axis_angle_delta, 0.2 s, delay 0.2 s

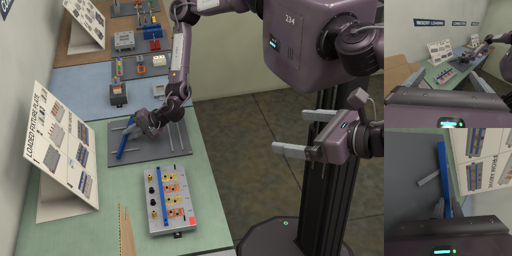R 539 -358 24, 74 -43 -52, 45 -26 85, 19. L 353 368 459, 43 -86 -29, -89 -45 3, 110. Base. Camera 781 919 991, -29 -74 -60, -91 41 -7

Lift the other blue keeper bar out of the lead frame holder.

right position: -0.8 0.5 0.1; rotation: 0.87 0.50 0.00 1.2; gripper: 1.7
left position: 0.1 0.0 0.0
base: 0.0 0.0 0.0
